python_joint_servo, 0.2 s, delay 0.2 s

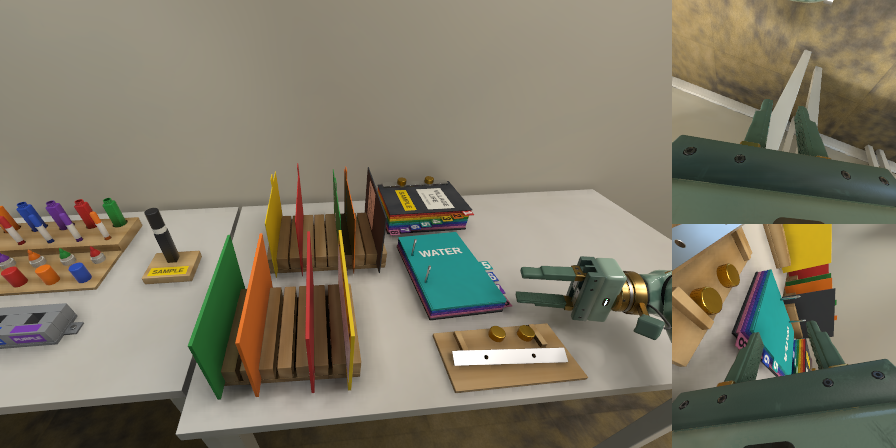R joints 10 39 31 81 150 -116 49, 444 -431 927, 47 86 -21, 8 19 98, 54. L joints -16 6 -13 119 38 -95 39, 293 149 662, 19 -22 -96, 8 97 -21, 28. Torso joints 288. Base. Head -12 37. Camera 171 -19 1337, 78 -17 -60, -21 -98 0
right.servo_j([0.182, 0.675, 0.548, 1.412, 2.615, -2.021, 0.855])
right.gripper.move(0.054)
left.servo_j([-0.272, 0.107, -0.233, 2.079, 0.665, -1.655, 0.681])
left.gripper.move(0.028)
torso.move(0.288)
base.move(0.000, 0.000, 0.000)
head.move(-0.214, 0.649)

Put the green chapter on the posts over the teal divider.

right.servo_j([0.181, 0.785, 0.462, 1.587, 2.591, -2.025, 1.007])
right.gripper.move(0.031)
